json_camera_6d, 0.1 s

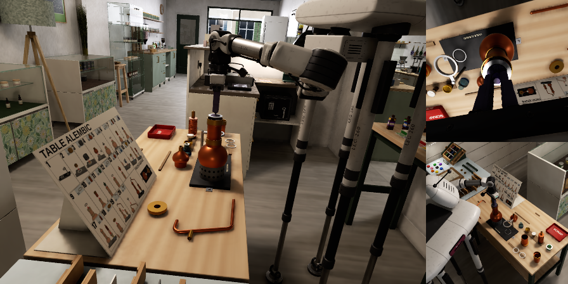R 10 -120 978, -7 93 35, -7 35 -94, 13. Base. Camera 511, 6 -93 -35
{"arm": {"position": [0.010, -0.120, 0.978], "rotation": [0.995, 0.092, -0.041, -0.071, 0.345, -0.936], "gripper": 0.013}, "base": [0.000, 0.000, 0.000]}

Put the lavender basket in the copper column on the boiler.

{"arm": {"position": [0.009, -0.101, 0.985], "rotation": [0.995, 0.094, -0.042, -0.072, 0.345, -0.936], "gripper": 0.009}, "base": [0.000, 0.000, 0.000]}
